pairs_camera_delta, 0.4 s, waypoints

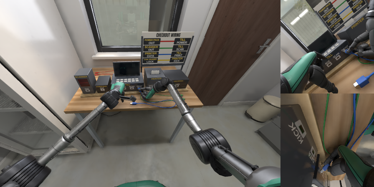R 6 -23 694, -80 -27 54, -3 91 41, 0, tips -3 38 122, 18 47 124, 6 46 62, -10 43 56, -22 42 51. L -113 -8 631, 1 31 95, -5 95 -31, 72, tips 15 12 123, 15 -106 124, 6 -44 75, -10 -40 67, -22 -39 60. Base. Head -6 34. Camera 1293, 1 -74 -67

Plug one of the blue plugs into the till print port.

R: position x=+0 y=-2 z=+2 rotation rx=-2.0 ry=+0.3 rz=-0.4 thumb thumb_x=+19 thumb_y=+22 thumb_z=-5 index index_x=+3 index_y=-16 index_z=-8 middle middle_x=+0 middle_y=-1 middle_z=+1 ring ring_x=+0 ring_y=+0 ring_z=-1 little little_x=+0 little_y=+0 little_z=+0 | L: position x=+0 y=+0 z=+0 grip=-1 thumb thumb_x=+0 thumb_y=+0 thumb_z=+0 index index_x=+0 index_y=+0 index_z=+0 middle middle_x=+0 middle_y=+1 middle_z=+0 ring ring_x=+0 ring_y=+0 ring_z=+0 little little_x=+0 little_y=+0 little_z=+0 | base forward=+0 left=+0 turn_left=+0.0
